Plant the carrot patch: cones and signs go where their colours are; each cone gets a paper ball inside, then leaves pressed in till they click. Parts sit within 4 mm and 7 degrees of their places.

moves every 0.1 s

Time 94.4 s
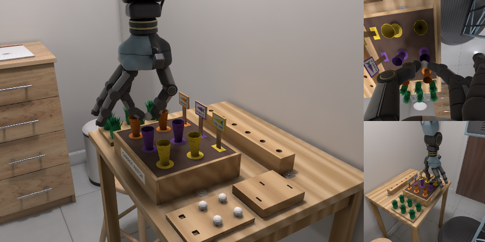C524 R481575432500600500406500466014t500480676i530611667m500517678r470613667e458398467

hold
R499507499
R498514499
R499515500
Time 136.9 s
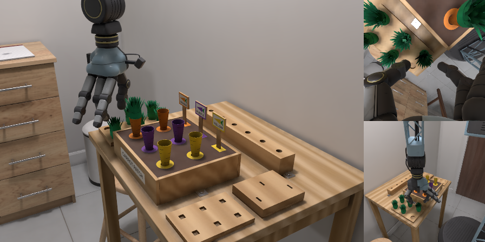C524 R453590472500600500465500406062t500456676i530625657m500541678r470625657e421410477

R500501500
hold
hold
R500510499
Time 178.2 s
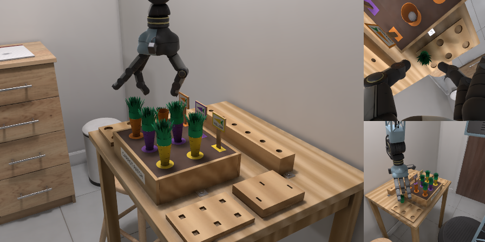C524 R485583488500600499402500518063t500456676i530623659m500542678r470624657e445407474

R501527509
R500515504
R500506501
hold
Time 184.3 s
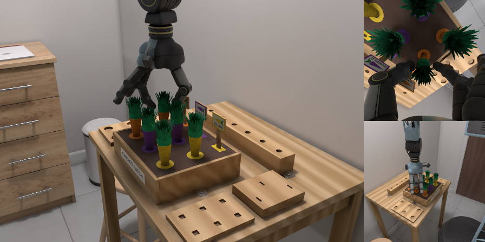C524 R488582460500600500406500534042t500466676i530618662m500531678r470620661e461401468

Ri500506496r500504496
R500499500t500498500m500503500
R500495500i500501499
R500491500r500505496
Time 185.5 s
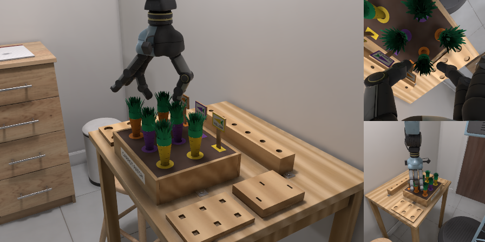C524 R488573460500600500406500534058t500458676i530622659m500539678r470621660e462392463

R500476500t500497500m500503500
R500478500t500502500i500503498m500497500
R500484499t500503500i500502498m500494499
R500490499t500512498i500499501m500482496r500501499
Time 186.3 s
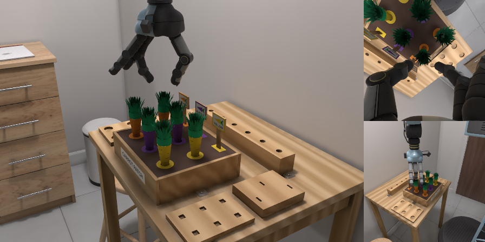C524 R488563460500600500406500534048t500463675i530622659m500534678r470620662e457383459

Rt500501500m500499500
Rt500508498i500501499m500486496r500503497
Rt500501500i500503497m500498500r500505495
Rt500504501m500496501
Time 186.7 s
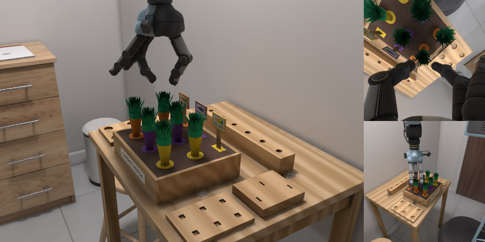C524 R488563460500600500406500534034t500468675i530621660m500525676r470619662e457383459

Rt500503501m500501502
hold
Rt500503499m500495498r500506495
Rt500513496i500501499m500478493r500503498
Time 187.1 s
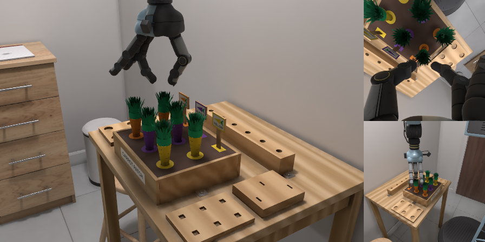C524 R488563460500600500406500534030t500471675i530621660m500524677r470621661e457383459

Rt500501500i500504496m500499500r500505495
R500502499t500503501i500504496m500501502
R500504499t500501502m500505504
R501507499m500499501
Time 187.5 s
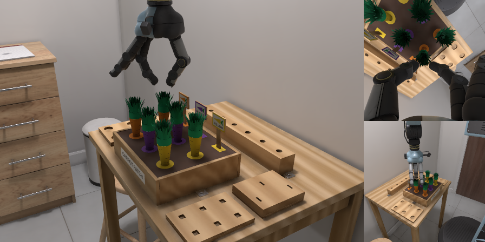C524 R488564460500600500406500534022t500475676i530620661m500521678r470624657e458383459

R501509500t500504500
R500508500i500504496m500496498
Rt500508497i500502498m500486495r500497503
Rt500501500i500505496m500499500r500501500
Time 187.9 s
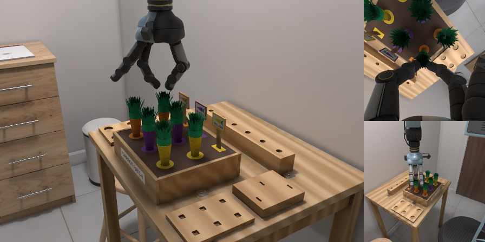C524 R488567460500600500406500534009t500480675i530619662m500512675r470624658e460386460

Rt500503499i500505496m500498500r500500501
Rt500508498i500502498m500491497r500495504
R500501500t500499501i500503497m500502501r500499500
R500506500t500498501i500502498m500505502r500502498
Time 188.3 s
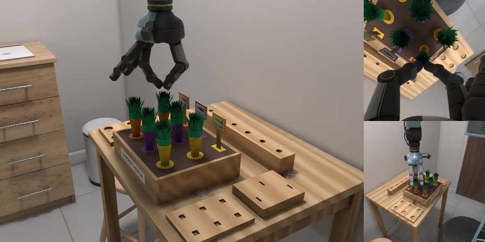C524 R488567460500600500406500534003t500484674i530622659m500510675r470618663e460386460

R500510500t500496502r500506494
R500511499
R500508500r500503497
R499508500m500501501r500503497
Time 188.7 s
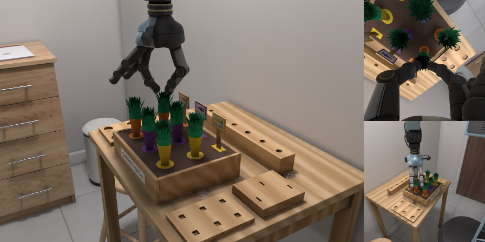C524 R488570460500600500406500534013t500480676i530624657m500517677r470619662e463388460

R500510500r500503497
Rr500503497
R500507499t500502500i500499500m500497500r500505495
R500499500t500504499i500495504m500494498r500504497
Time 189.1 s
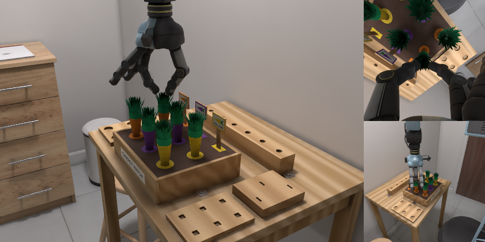C524 R488570460500600500406500534017t500479676i530623658m500519678r470618663e463388460

R496491498i500493506r500502498
R485487492i500496504r500501499
R473486484t500498501i500504497m500504502r500505496
R466492479i500506495r500504496
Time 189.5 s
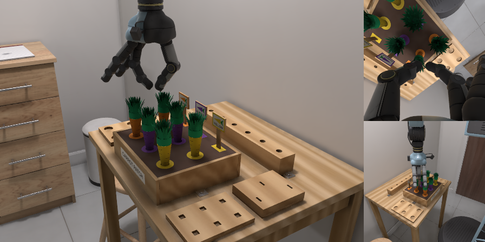C524 R481565456500600500406500534008t500483675i530621660m500514677r470618663e461384458

R465498481t500497501r500506495
R472503485r500505496
R482504490r500507494
R493503494
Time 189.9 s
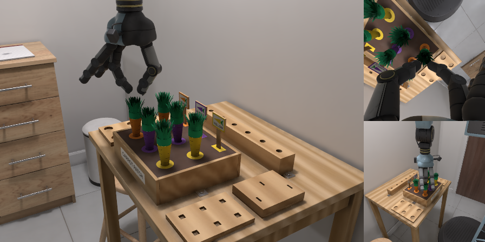C524 R471566450500600500406500534014t500480676i530625657m500517678r470623658e445385464

hold
hold
R500500499
hold
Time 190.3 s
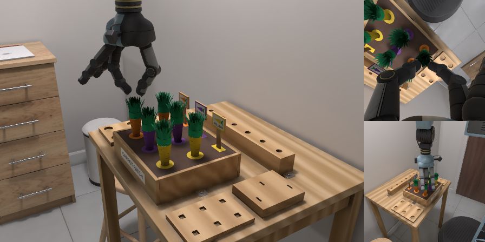C524 R471566450500600500406500534014t500480676i530625657m500517678r470625657e444386464

R500503499
R499509500
R499512500e489516511
R499510500e488514510
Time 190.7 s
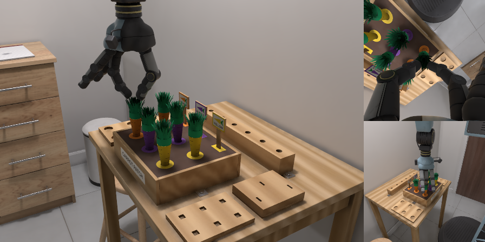C524 R471569450500600500406500534013t500480676i530625657m500516677r470625657e443390467

R499507499e493510507
R500509499e496511506
R501510500e497511506
Rt500501500e496510506
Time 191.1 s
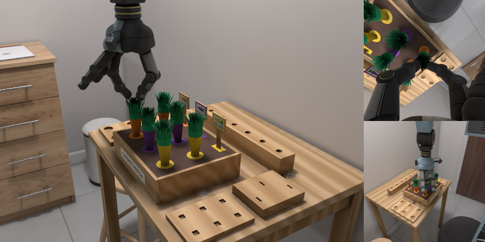C524 R471570450500600500406500534013t500480676i530625657m500516676r470625657e441391467

R500505500t500505499i500498502m500496500r500498501
R501496500i500496503r500497503
R505490492i500496504m500496499r500496503
R513485478t500503499i500496503m500496499r500493506
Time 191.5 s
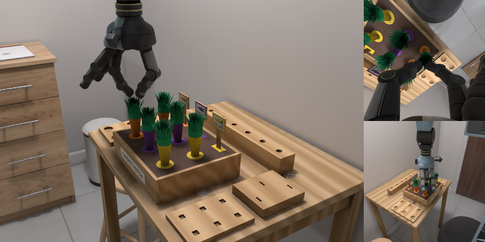C524 R472567448500600500406500534005t500484675i530621660m500512676r470621660e442389466

R519488466t500497501i500504497m500505502r500503498
R521495463
R518501468
R513504476
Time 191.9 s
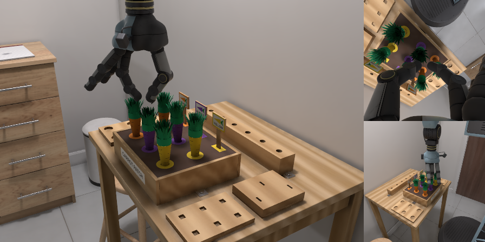C524 R479566434499600500406499534012t500481676i530624657m500517678r470624657e446390466

R508504486
R503502494
hold
hold
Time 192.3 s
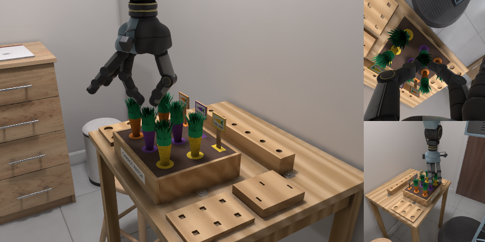C524 R481566432500600500406499534013t500481676i530625657m500517678r470624657e448393467

hold
R500506500500500499500
R500511500
R500512499
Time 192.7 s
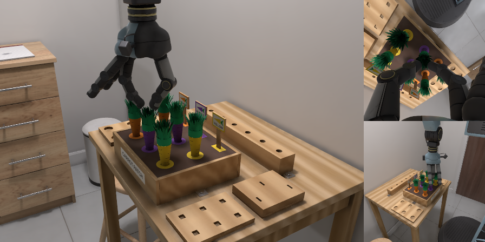C524 R481569432500600500406500534013t500481676i530625657m500517678r470624657e447396469

R500509500
R501508500
R501509500
Rm500502502
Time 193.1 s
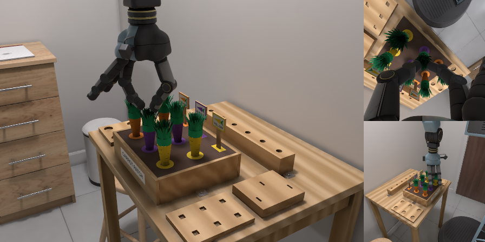C524 R481570432501600500406500534013t500481675i530625657m500517676r470624657e447397470

R500507501t500502500i500499500m500499501r500499501
R501501501t500505499i500497503m500496500r500496504e499501500
R503493502i500494505r500493506e502490495
R514488508i500493506m500496499e516480487
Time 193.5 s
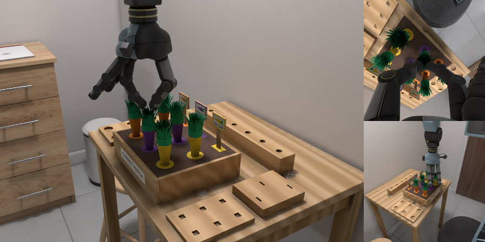C524 R481568433500600500406500534006t500484675i530621660m500513676r470620661e446396469

R527485515t500497501i500502498m500503502r500503497e530474480
R536491519i500505496e537480479
R536498520i500507495e536489483
R527503516i500505496e527497489
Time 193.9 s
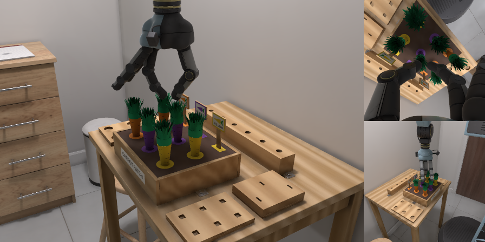C524 R495566440501600500406500534012t500481676i530622660m500516678r470624657e459388462

R518504510i500503497m500501500e517502495
R509503504e507503499
Ri500502498e502501500
hold
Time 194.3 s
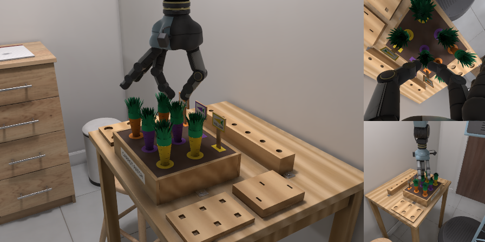C524 R498567442500600500406500534013t500481676i530624657m500517678r470625657e464389460

hold
hold
R500505500
R500511500
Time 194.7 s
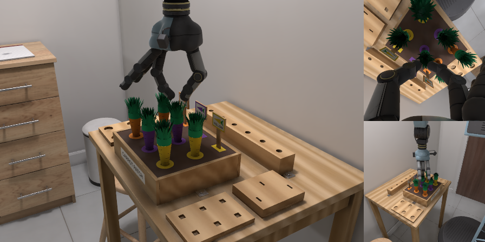C524 R498568442501600500406500534013t500481676i530624657m500517678r470625657e464389461

R500512500
R500508500
R500507500
R501509500m500504502
